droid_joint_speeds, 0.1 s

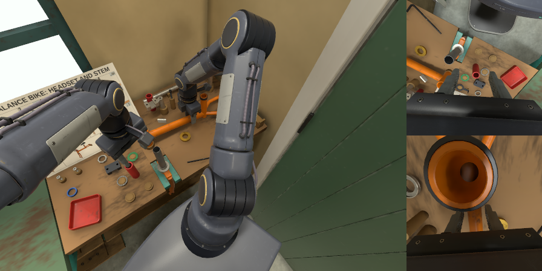R joints 47 34 16 99 -40 43 -79, 402 -452 824, 0 0 -100, -95 30 0, 42. L joints -60 42 -8 87 -7 67 61, 332 -141 1020, 0 0 -100, -7 100 0, 59. Torso joints 511. Base. Camera 16 -58 1512, 34 -43 -84, -78 -62 0

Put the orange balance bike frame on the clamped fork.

[-0.01, 0.02, -0.02, 0.01, -0.02, -0.02, 0.02, 0.62, 0.00, 0.00, 0.00, 0.00, 0.00, 0.00, 0.00, 0.47, 0.000, 0.000, 0.000, 0.00]
